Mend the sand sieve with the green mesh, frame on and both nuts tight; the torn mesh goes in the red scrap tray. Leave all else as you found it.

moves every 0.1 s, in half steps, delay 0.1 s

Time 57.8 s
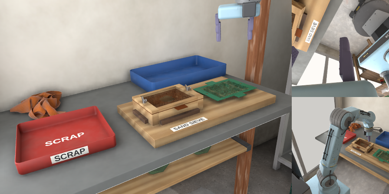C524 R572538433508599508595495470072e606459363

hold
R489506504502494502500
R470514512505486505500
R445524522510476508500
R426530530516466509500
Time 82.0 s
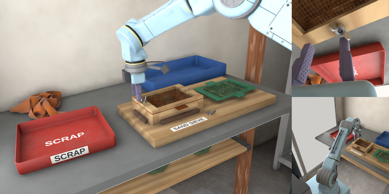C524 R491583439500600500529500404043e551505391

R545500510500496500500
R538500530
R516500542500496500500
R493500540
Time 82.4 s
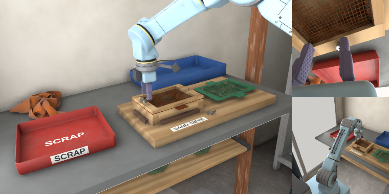C524 R499583441500600500531500405043e556500392

R470500528500496500500
R457500510
R455500488500496500500
R464500470
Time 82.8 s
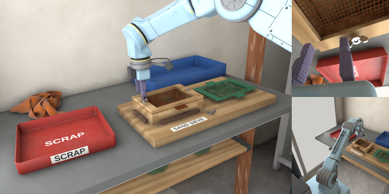C524 R493583447500600500534500406043e553507395

R485498460500496500500
R509498462500496500500
R532498474
R543500490500498500500
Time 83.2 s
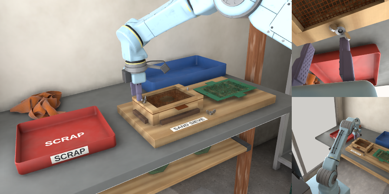C524 R492583439500600500536500407043e551505391

R543500513500496500500
R534500532500496500500
R511500541500496500500
R491500540
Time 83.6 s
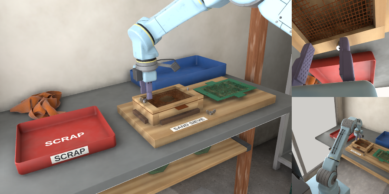C524 R500583442500600500539500408043e557500392

R468500526500496500500
R457500508500496500500
R454500482500496500500
R466500468
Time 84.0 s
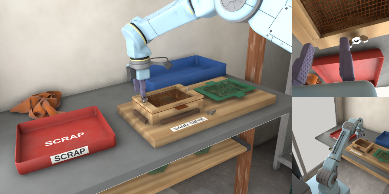C524 R494583447500600500541500409043e553508395

R489500461500496500500
R513500461
R533498478500496500500
R538500497500498500483
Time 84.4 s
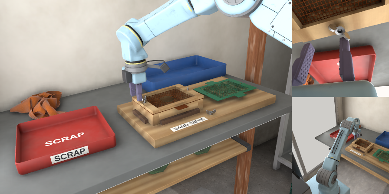C524 R491583439500600500543500410043e552505391

R528506507
R511512504500500500482
R499512504
R497512505500500498478
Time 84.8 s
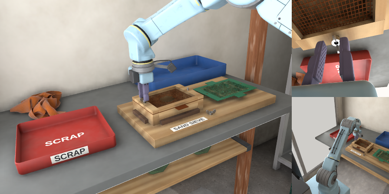C524 R496583439499600500544501410023e555500392

R499512504
R499512504
hold
hold
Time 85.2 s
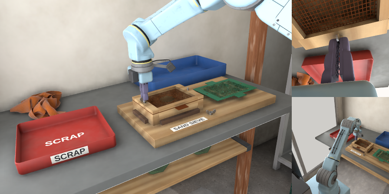C524 R496583440500600501544501410003e555501392

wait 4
R502510498
R502506498
R502500498
R502494498
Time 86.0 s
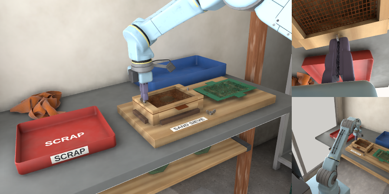C524 R496583440500600501544501410002e555501392

hold
R502496498
hold
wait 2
R500496500
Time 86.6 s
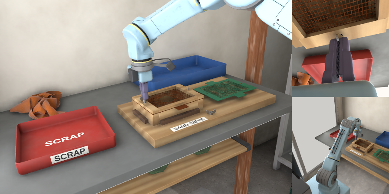C524 R496582440500600501544501410002e555501392

R500494500
R500492500
R498492500
R498492500
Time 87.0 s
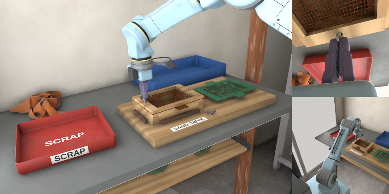C524 R496581440500600500544500410002e555501392

R500494500
hold
hold
hold
R503488493
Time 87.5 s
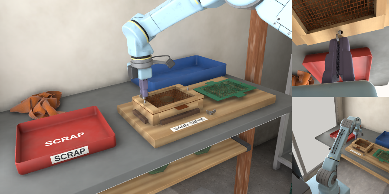C524 R496580440500600500544500410002e555501391

R509478480
R518480456
R527492434
R534498419
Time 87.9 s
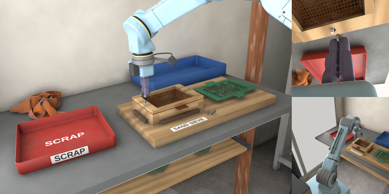C524 R498577436500600500544500410002e557495388

R537502412
R531510425
R523522445
R513546469
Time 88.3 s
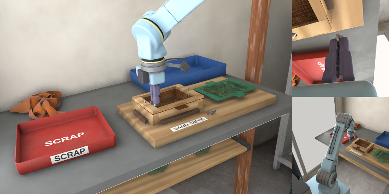C524 R505577418500600501544501410002e563483380

R506564487
R502570498
R500566500
R498546500
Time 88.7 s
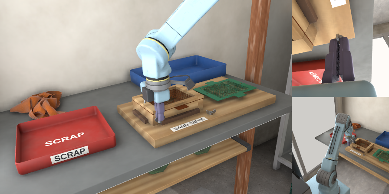C524 R506590414500600500544500410002e560486381

R500530500
R500514500
R500504500500500500521
hold
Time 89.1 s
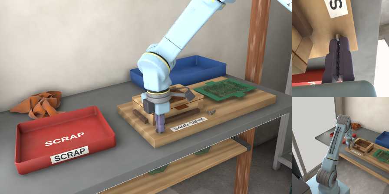C524 R506597414500600500544500410002e557490383

hold
hold
hold
hold
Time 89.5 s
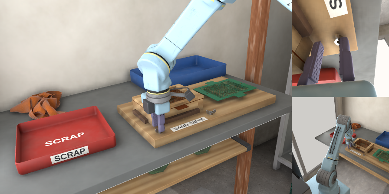C524 R506597414500600500544500410027e557490383

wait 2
R500498500
R500492500
R502472498
R500448500500498500500
R499432504502492502500
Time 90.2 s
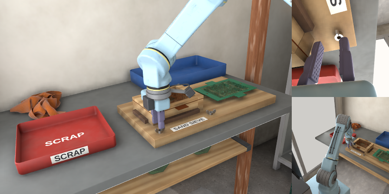C524 R506594414500600500544500410027e559488382

R498426511505482503510
R496442523511460506500
R492466536520436507500
R489484543527422503500
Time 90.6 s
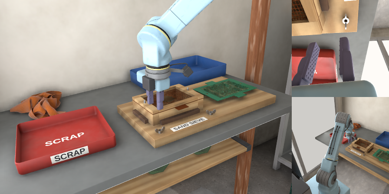C524 R506580416497600505558505419035e564482379

R488490547531418501500
R489492549532416498500
R489492549536416496500
R488492547537418491500
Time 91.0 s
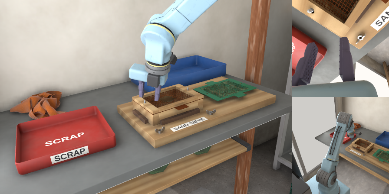C524 R503577427487596524596519478037e568481381

R486492547538420487500
R488496547536430485500e492504499
R487502543532442486500e487508498
R488510535523464490500e487514506
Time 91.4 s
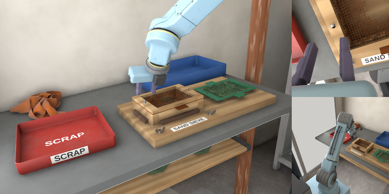C524 R501575437478589540593507536037e568481382

R489518528511484496500e486520513
R491514516504494499500e490514510
hold
hold
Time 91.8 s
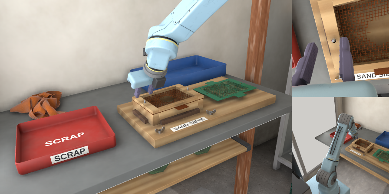C524 R499578442476586544588500548037e566485384

hold
R500518498
R498538498500498500500
R496544503
R497534505500500500495
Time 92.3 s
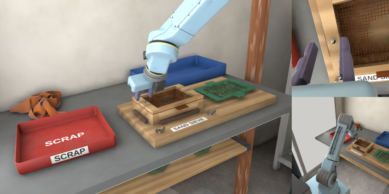C524 R498582442475586544587500549037e564486384

R496520501
R495506497
R498500498
hold
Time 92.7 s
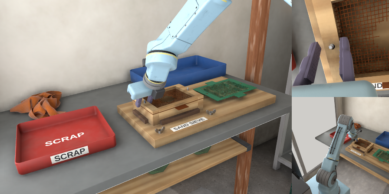C524 R498587442475586544587500549032e561489385

R498500500500500500468
hold
hold
hold
